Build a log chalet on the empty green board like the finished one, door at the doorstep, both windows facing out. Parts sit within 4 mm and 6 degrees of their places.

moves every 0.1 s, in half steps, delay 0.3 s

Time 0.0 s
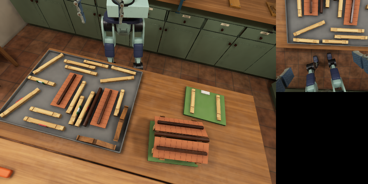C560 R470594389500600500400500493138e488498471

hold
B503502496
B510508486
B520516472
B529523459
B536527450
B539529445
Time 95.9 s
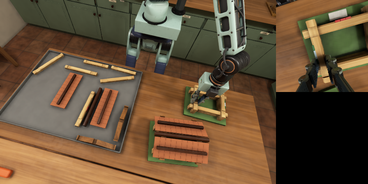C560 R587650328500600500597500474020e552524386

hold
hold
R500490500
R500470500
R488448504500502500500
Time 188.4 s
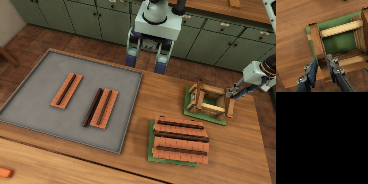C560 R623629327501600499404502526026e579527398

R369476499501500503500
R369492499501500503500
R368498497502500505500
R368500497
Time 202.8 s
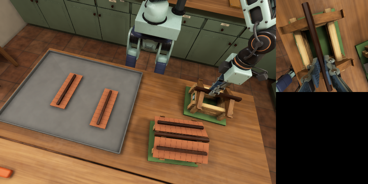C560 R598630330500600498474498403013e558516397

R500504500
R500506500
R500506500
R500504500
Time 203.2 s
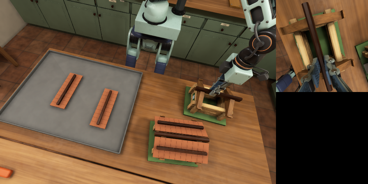C560 R598630330500600498474498403013e558517397

R500502500
hold
hold
hold
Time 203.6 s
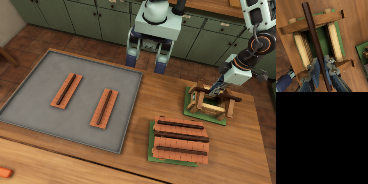C560 R598631330500600498474498403013e558517397

R500500500500500500510
R500500500500500500508
hold
hold
R500490500
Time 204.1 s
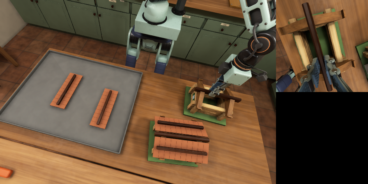C560 R598631330500600498474498403018e558517396

R500470500
R487450501500504500500
R463442500500508500500
R431448500502516501500
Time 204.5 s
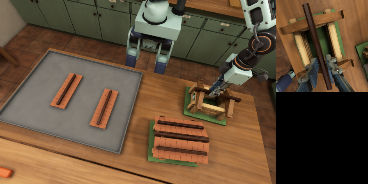C560 R598629330500600498474498403021e558517397

R397462498502524501500
R377476496500532500500
R370488495500538500500
R370496497502544501500
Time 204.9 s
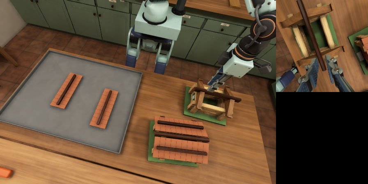C560 R588618331500600498465498406021e553512402

R370500497502546501500
R370500497502548501500
R369500495502550501500
R370500495502552501500
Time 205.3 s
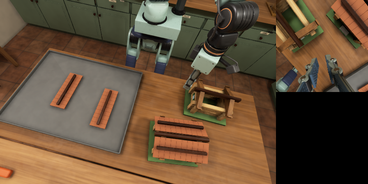C560 R560616330500600499439499420021e544507407

R372500496499552502500
R370500497499552502500e478506491
R370500497500552500500
R370504495500550500500
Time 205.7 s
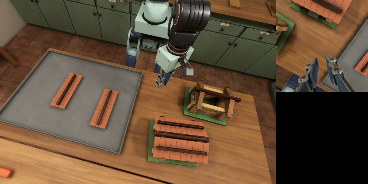C560 R532616329500600500414500449021e536506408

R370508495500548500500
R375522495500544500500
R381542495501542503500
R397564498499538502500
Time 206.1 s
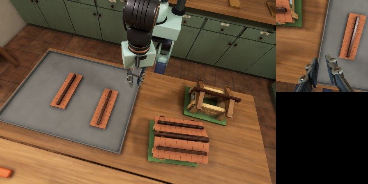C560 R504616329500600500401500484021e530508405

R421582498499530502500
R447590498499522502500
R468588498499514502500
R486574499497508501500
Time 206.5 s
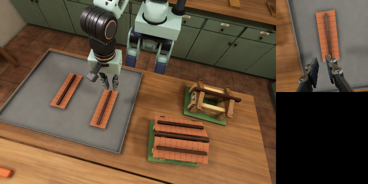C560 R480627329500600500401500515021e521515397

R494560500
R498544499
R503528499
R503514499500500500500
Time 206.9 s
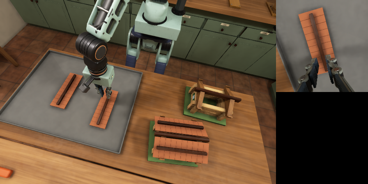C560 R473644329500600500403500524021e515524389

R500506500
R500502500
hold
hold
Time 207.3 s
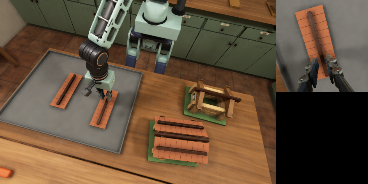C560 R473650329500600500403500524021e514527386

hold
R500518500500500500497
R500534500
R500540500
R500532500
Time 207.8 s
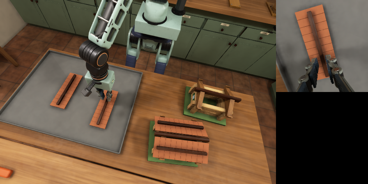C560 R473650328499600500403499524021e514527386

R500518500
hold
hold
hold
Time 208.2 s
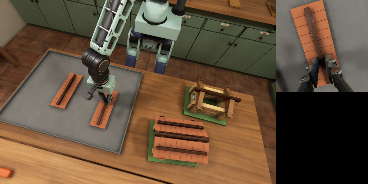C560 R474658328500600500403500524018e512530384

R500500500500500500482
hold
hold
hold
hold
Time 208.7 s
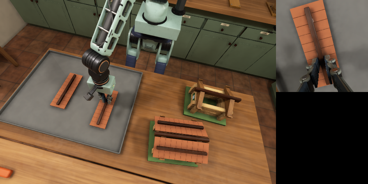C560 R474658328500600500403500524012e512531383

hold
R500490500
R500468500
R502442501
R504420500
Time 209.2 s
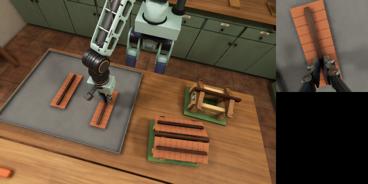C560 R474658328500600500403500524011e512531383

R515402500501492498500
R529386497500480496500
R552384495499472491500
R574394493500466489500
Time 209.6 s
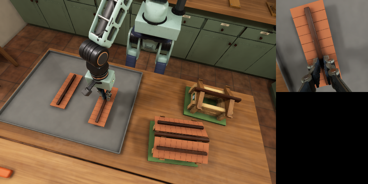C560 R474646328499600500403500524011e514525388

R596420491502460490500e532470528
R616446490503456488500e533480515
R630470487503452486500
R632488488504448484500
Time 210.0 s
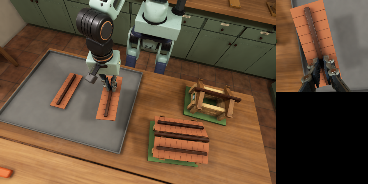C560 R484623327505600499400505505011e519515398

R634498489506448485500
R632500488506448485500
R634500489508446486500
R634500489508446486500
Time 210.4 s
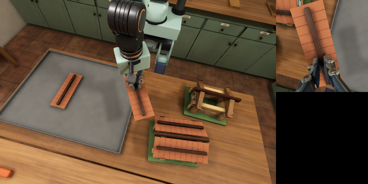C560 R511615325513599505406514470011e525512399

R632500488509448488500
R632500488511450489500
R632502488510454491500
R634504489509456493500
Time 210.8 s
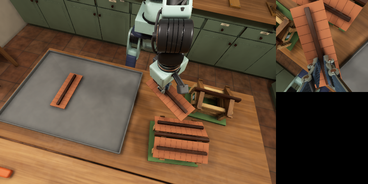C560 R540615322518597517427525437011e531517393

R629508491509460495500
R616514490507468494500
R596522491506476496500
R578530494506482496500
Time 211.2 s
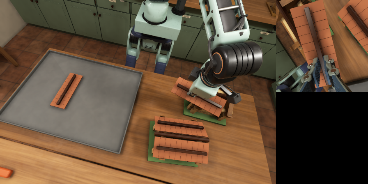C560 R568615319515594531455535418011e541528381

R555538496503488497500
R529540497
R510530497
R501520498
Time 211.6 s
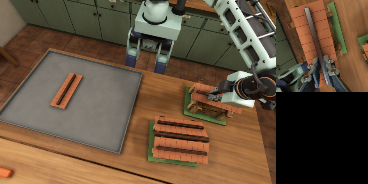C560 R590619318510592539473540412011e554544373

R500510500
R500502500
hold
hold
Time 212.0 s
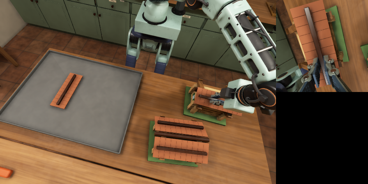C560 R594626317510591539475541412011e556549371

hold
R502508501500498500500
R501516503
R501520503
